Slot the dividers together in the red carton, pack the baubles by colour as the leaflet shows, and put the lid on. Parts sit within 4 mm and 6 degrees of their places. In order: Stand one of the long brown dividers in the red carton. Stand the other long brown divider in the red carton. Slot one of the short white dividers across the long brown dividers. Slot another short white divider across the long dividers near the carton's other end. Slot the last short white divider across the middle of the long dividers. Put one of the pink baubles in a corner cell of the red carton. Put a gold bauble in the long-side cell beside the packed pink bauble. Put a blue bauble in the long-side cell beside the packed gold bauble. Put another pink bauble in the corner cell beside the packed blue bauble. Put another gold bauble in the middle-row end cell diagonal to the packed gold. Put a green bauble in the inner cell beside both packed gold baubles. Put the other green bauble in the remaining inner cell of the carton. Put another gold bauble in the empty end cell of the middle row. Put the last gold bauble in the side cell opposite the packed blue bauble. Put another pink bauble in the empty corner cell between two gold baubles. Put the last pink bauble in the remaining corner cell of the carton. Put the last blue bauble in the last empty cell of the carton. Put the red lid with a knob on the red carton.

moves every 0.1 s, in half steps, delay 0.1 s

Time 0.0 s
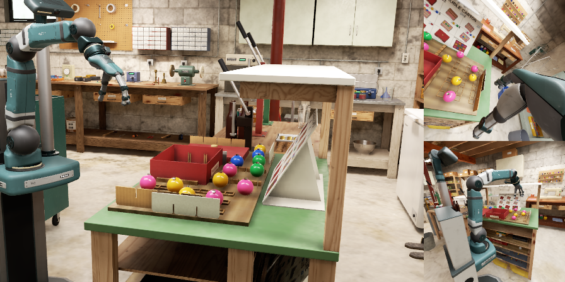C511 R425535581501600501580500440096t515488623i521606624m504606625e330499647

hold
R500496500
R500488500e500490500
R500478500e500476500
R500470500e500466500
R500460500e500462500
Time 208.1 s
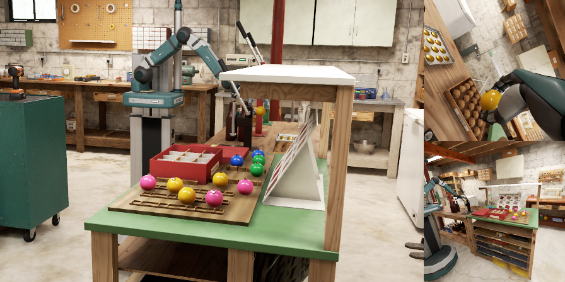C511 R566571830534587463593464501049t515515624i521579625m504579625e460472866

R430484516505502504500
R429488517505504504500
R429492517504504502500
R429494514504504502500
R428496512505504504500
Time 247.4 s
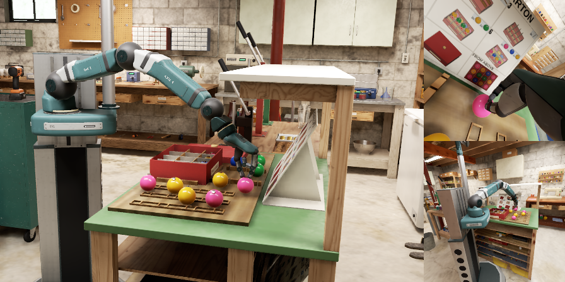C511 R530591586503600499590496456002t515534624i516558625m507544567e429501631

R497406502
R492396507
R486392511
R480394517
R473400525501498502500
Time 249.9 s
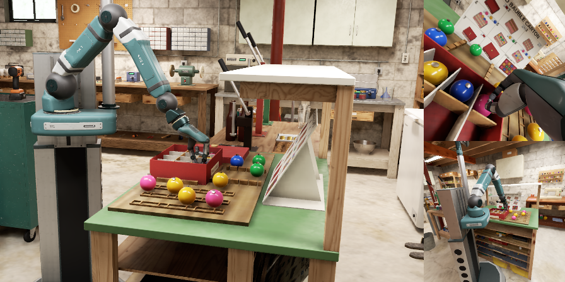C511 R491594621503600499594497466001t515535624i516558625m507544567e413471645

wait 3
Rt500503499i500497499
R497500499t500501500i500499500
Rt500498500i500502500
Rt500495500i500505500
Rt500493500i499508500m500500502
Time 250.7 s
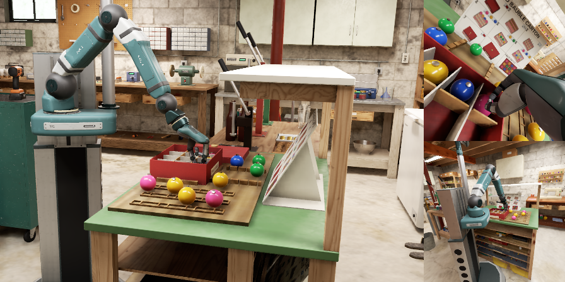C511 R491594621503600499594497466003t515533624i516559626m507544567e413470645

R500500500t500495500
Ri499504500m500500502
Rm500500502
R500490500m500500502
R500474500m500500502
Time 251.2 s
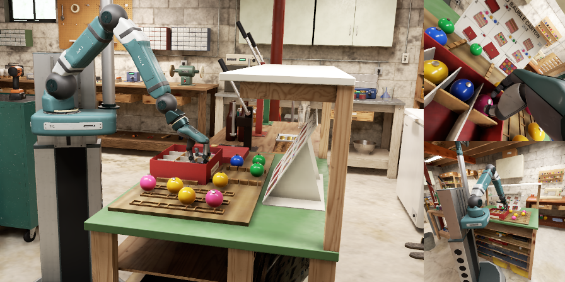C511 R491594621503600499594497466012t515528624i515566625m507544570e413470645

R502450496m500500502
R509426492m500500502
R524420479500502500500i500499500m500500502
R546434459500504500500
R562468447500506500500m499500502
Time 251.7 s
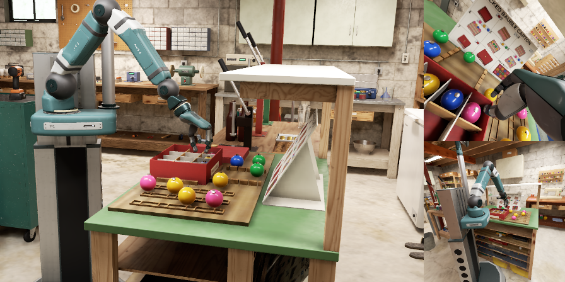C511 R495577617503600499594497465012t515528624i515566626m507544573e406465646

R567508444500506500500
R557544450
R537572464499502498500
R520578479499502498500
R508564493
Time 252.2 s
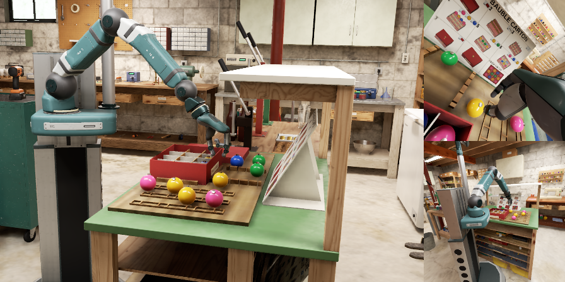C511 R509586605502600499592497461012t515528624i515566626m506544575e419479639

R500540500
R498516501
hold
hold
hold
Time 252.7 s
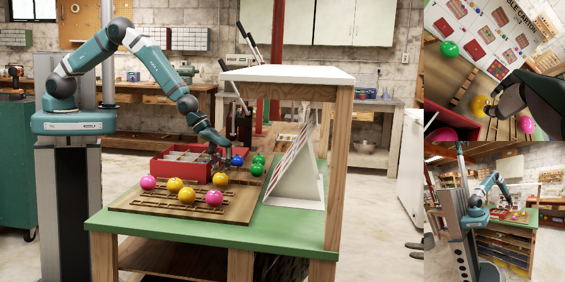C511 R510593605503600499592497461012t515528624i515566626m506544575e421481638

R500500500
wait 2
R502508499t500505500i500495500
R502516499
R502514499i500494500
R502508499t500504500i500494500
Rt500504500i501494500
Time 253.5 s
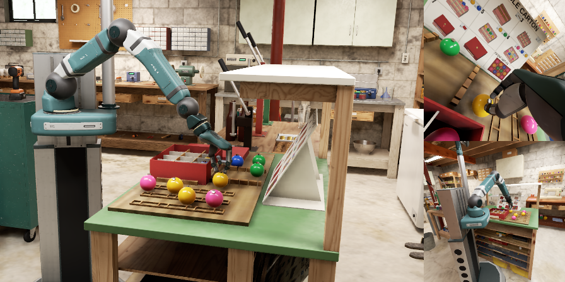C511 R511596605503600499592497461004t515532624i516560626m506544575e422483638

Rt500499500i501494500
R498504501t500501500i500496499
Rt501505498i501493497m500500498
Rt501507498m501500497
hold
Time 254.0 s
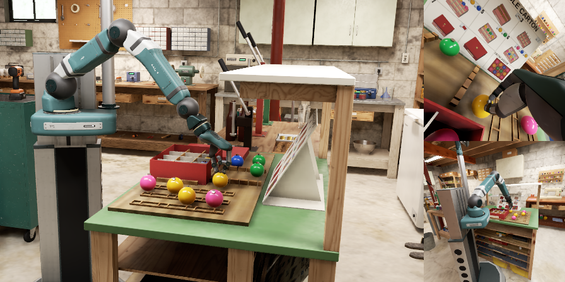C511 R511595605504600499592496461003t515532624i516557626m506544574e422483638

Rm500500497
Rm500500497
Rm500500497
hold
Rm500500497
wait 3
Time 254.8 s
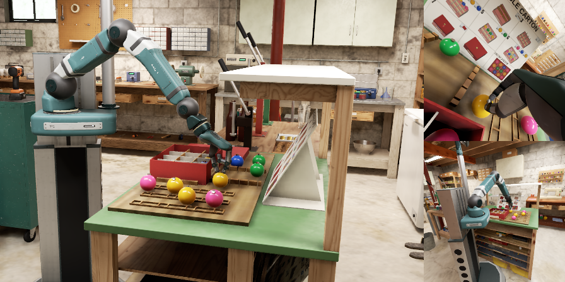C511 R511595605504600499592496461003t515533624i516557625m506544567e422483638

R500502500
hold
R498496501
R498480501
R498458501
R498432504
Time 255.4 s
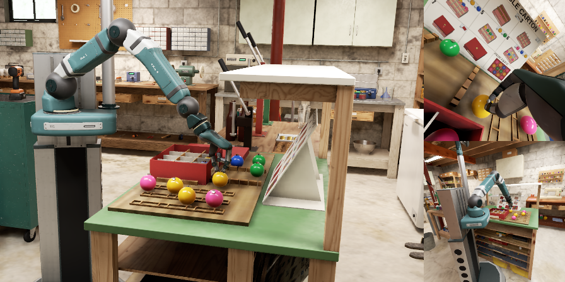C511 R511593605503600499592497461002t515533624i516556625m506544567e420481639

R496410509500498500500
R493402520
R489402532500496500500
R482416552500492500500
R477436572501488502500
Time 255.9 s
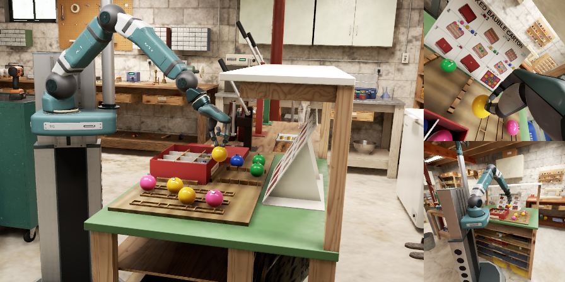C511 R509568610504600499593496464002t515533624i516556625m506544567e409466646

R473464588501486502500
R469486597501484502500
R467498601501484502500
R466500604501482502500
R467500605500482500500
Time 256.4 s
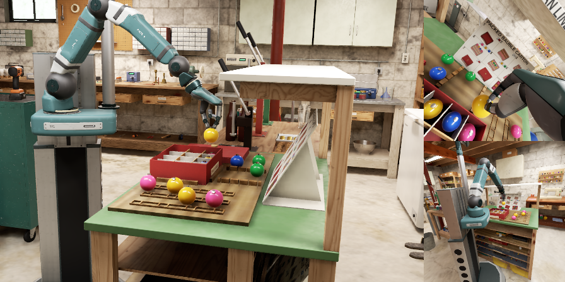C511 R500561635503600499597497477002t515533624i516556625m506544567e399458656

R467502605500482500500
R467502605501480502500
R468500603501480502500
R472500591503482501500
R478508576503486501500
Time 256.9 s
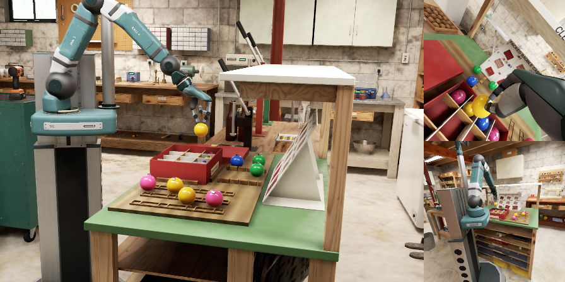C511 R491561662503600499600497495002t515533624i516556625m506544567e391454664

R485534558501490502500
R488564542500492500500
R493588527500494500500
R494598517
R497594511
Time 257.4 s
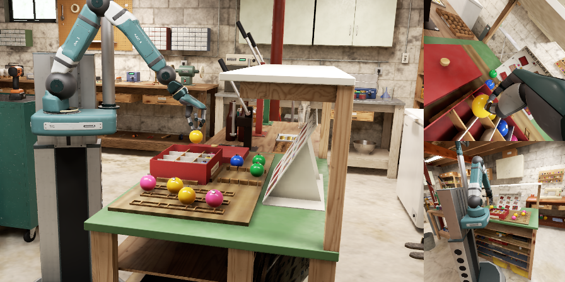C511 R487577673503600500600497503002t515533624i516556625m506544567e402459667

R499582505
R499560503
R498536501
R498516501
hold
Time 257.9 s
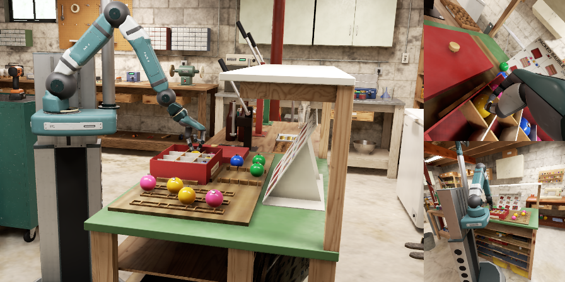C511 R487594674503600500600497504002t515533624i516556625m506544567e412466667

R500500500
hold
R500500500500500500500
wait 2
Rt500503499i500498499
R500498500t499500500i500499500
Rt500498500i500502500
Rt500496500i499504500
Rt500494500i499509500m500500502
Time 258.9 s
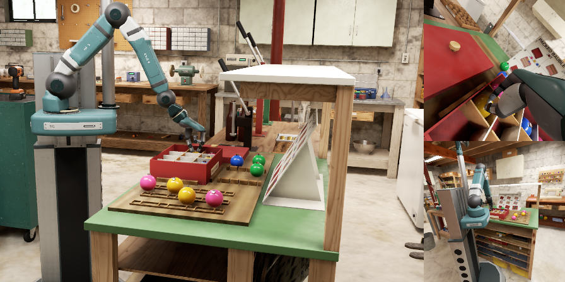C511 R487594674503600500600497504004t515531624i516557625m506544567e412466667

Rt500496500m500499503
Rt500498500m500500505
Rm500500505
R500490500m500499503
R500474500m500500502
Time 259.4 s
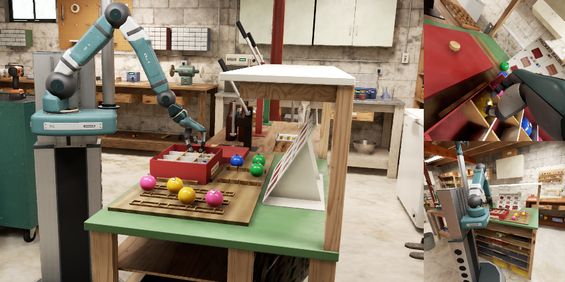C511 R487594674503600500600497504013t515527624i515566625m507544572e411466667

R514458501m500500501
R541448499
R571452498m500500501
R591466497
R600482496
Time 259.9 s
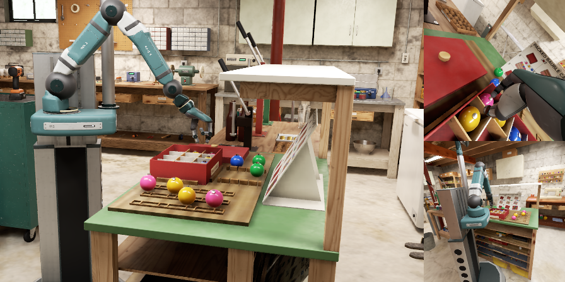C511 R498582674503600500600497504012t515527624i515566625m507543574e411466667

R603492497
R603498497501502497500
R603502497
R605508496
R605514496
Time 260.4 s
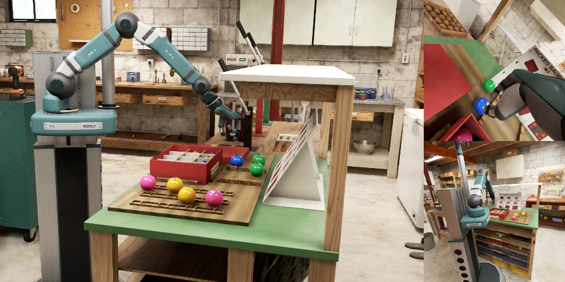C511 R527581674503600500600497503012t515527624i515566625m507543574e426481667

R598524497
R589538496
R570544496
R540544497
R516534500
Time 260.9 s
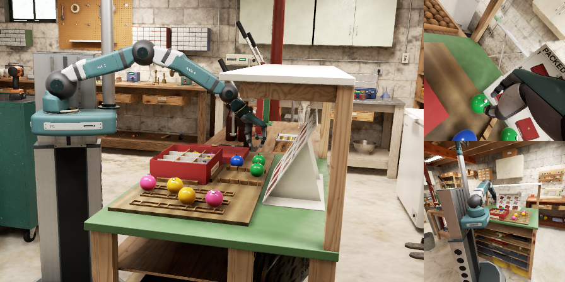C511 R550590673502600500600498502012t515527624i515566625m507543574e438505667

R504516500
hold
hold
hold
hold
R500508500t500504500i500495500
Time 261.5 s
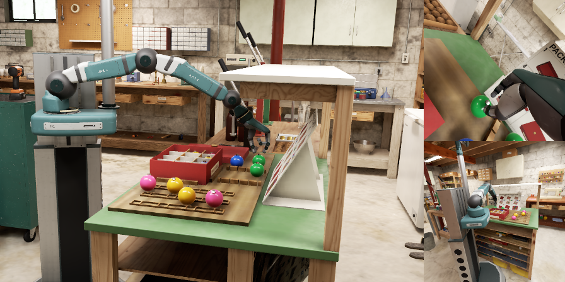C511 R551593673504600500600496502012t515527624i515566625m507543574e439507667

R503514501
R503514501t500504500i500495500
R500510500t500504500i500495500
Ri500495500
R497502499t500501500i500494500
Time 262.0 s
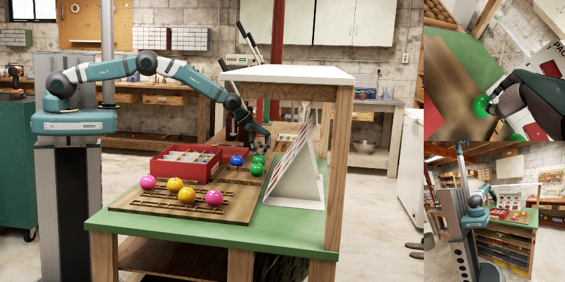C511 R551596673504600500600496502004t515532624i516560626m507543574e440509667

Rt500498500i501494500
Rt501502500i501496499
R500504500t501506499i501494498m500500498
Rm500500497
Ri501495498m500500497
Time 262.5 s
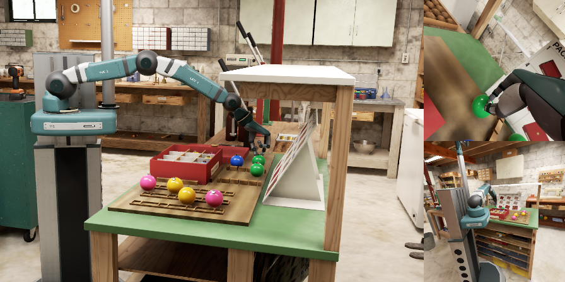C511 R552595673504600500600496502003t515532625i516557626m507543573e440509667

Rm500500497
Rm500500497
Rm500500497
hold
Rm500501498
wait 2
R499502498
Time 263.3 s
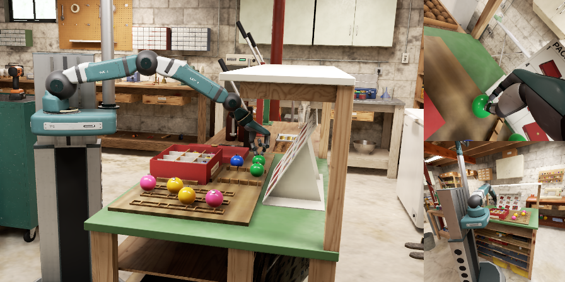C511 R552595673504600500600496502003t515532625i516557626m507544567e440509667

R499500498
R498496501
R498480501
R500458500t500506498i500494498m500500499
R497432499
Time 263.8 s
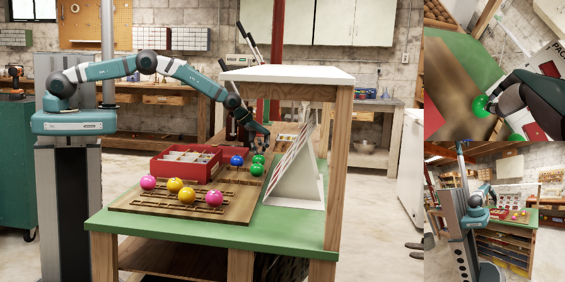C511 R551592673504600500600496502003t515533625i516556625m507544567e439506667

R495410499
R491400496
R486396496
R478398494501502502500
R468402493
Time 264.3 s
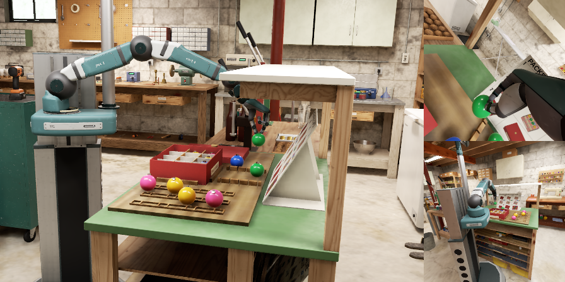C511 R549567673504600500600496502002t515533624i516556625m507544566e432490667

R450412490
R433428484500502500500
R414456481
R403482478499504503500
R398496477499504503500
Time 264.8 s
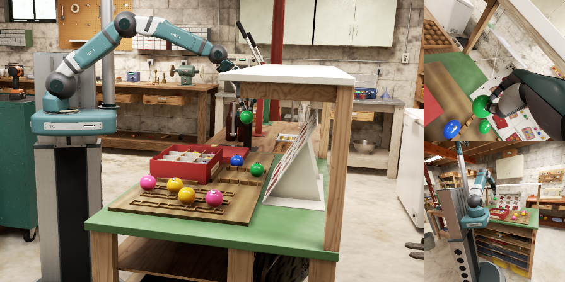C511 R531549669504600500600496500002t515533624i516556625m507544566e414468665

R397500475501504502500
R397502475501506502500
R398502477
R398500477499504503500
R404500475499506503500
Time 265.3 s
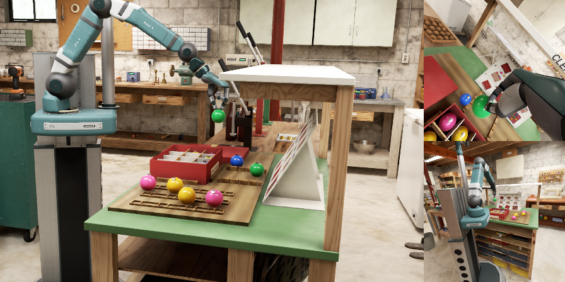C511 R503549662504600500600496495002t515533624i516556625m507544566e392454663

R422506481
R442516485499504503500
R461542488
R473570493501502502500
R483592494
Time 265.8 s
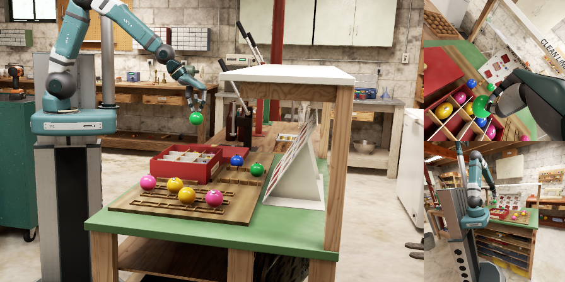C511 R486555658504600500600496492002t515533624i516556625m507544566e386452663

R488602495
R492604498500500500500
R495602499
R496594498
R497580499
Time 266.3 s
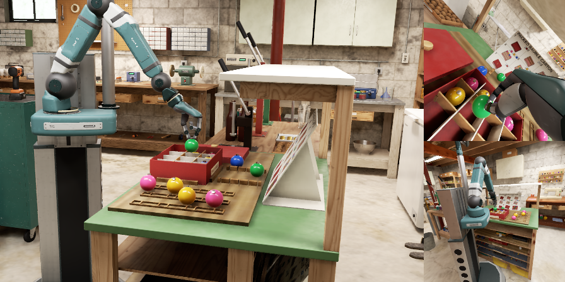C511 R484583658503600500600497491002t515533624i516556625m507544566e404460661

R497556499
R498534501
R500514500
hold
hold
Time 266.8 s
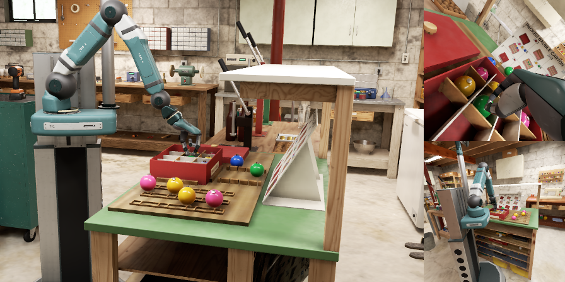C511 R483594658503600500600497491002t515533624i516556625m507544566e410465660

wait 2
Rt500503499i500497499
R499500498t499500500i500499500
Rt500498500i500502500
Rt500496500i499504500
R500500500t500493500i499509500m500500502
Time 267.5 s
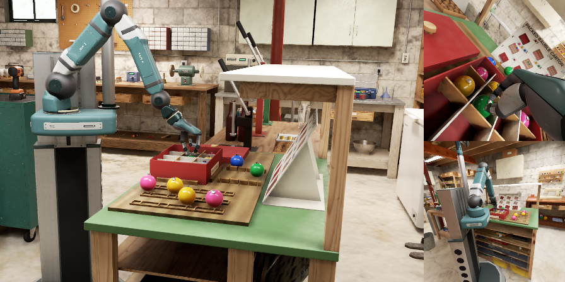C511 R483594658503600500600497491005t514531624i516558625m507544566e410465660

Rt500495500i499509500m500498504
Rt501499500i500506500m500499504
Ri500502500m500499504
R500490500
R500474500m499500502
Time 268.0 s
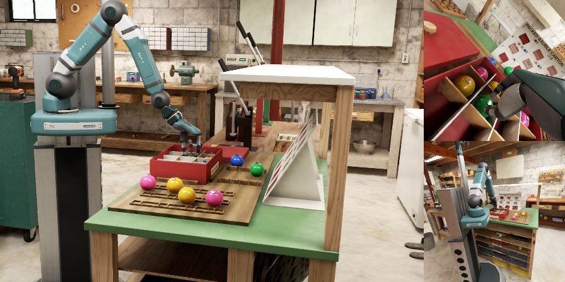C511 R484593658503600500600497491012t515528624i515566625m507543572e410465660

R513460495m499500502
R537450488500502500500
R565456480500504500500m500501502
R587474474500504500500
R597490471500504500500
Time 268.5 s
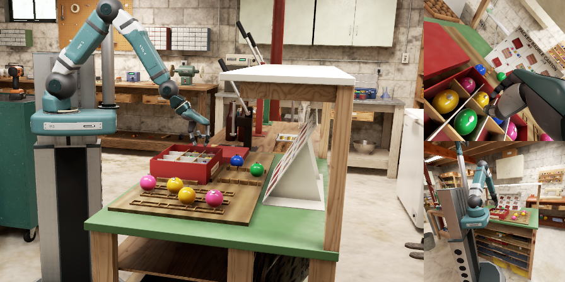C511 R497583654503600500599497489012t515528624i515566625m506543574e409464660

R598498470
R598502470499502498500
R598504470499504498500
R598508470
R597512468
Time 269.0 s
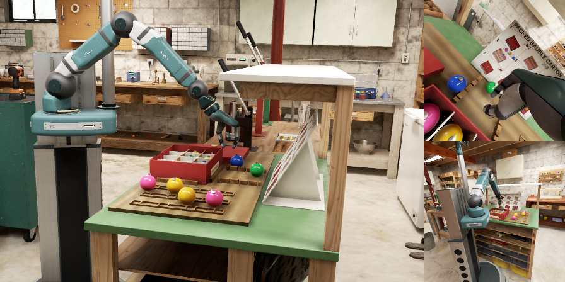C511 R524583646502600500599498486012t515528624i515566625m506544574e423479656

R596520469501502497500
R590530472501504497500
R571536479
R543538486
R519528493
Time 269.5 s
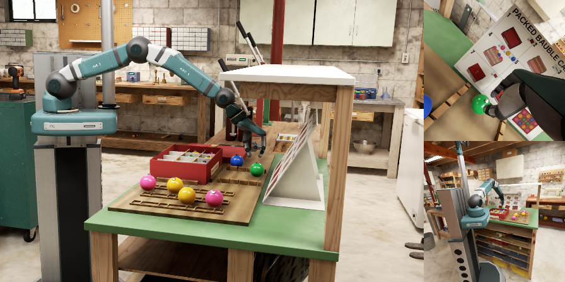C511 R545591640502600500599498484012t515528624i515566625m506544574e436500653

R505514497
hold
hold
hold
hold
R500506500t500504500i500495500
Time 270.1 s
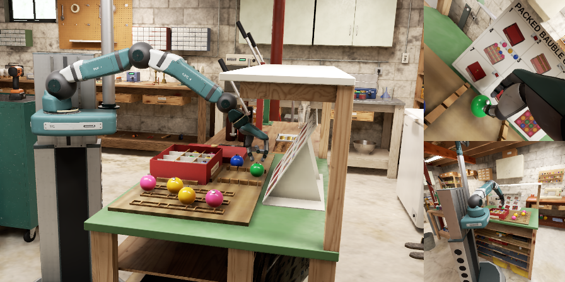C511 R545593639503600500599497484012t515528624i515566625m506544574e436502653

R503514501
R503514501t500504500i500495500
R500510500t500504500i501494500
Ri501495500
R500502500t500499500i501494500
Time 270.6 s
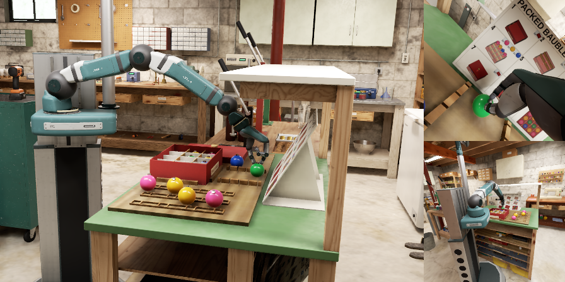C511 R546596639504600500599496484004t515532624i516559626m506544574e437504653

R500504500t500502500i500496499
Rt500505499i500494498m500500497
hold
Ri501495498m500500497
Rm500500497
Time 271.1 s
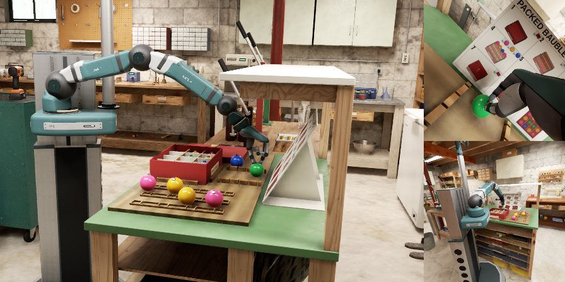C511 R546595639504600500599496484003t515532625i516557626m506544572e437504653

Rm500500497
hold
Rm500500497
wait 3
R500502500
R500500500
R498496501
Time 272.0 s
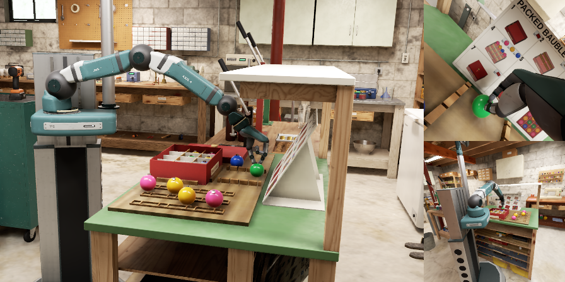C511 R546595639504600500599496484003t515532625i516557625m506544567e437504653

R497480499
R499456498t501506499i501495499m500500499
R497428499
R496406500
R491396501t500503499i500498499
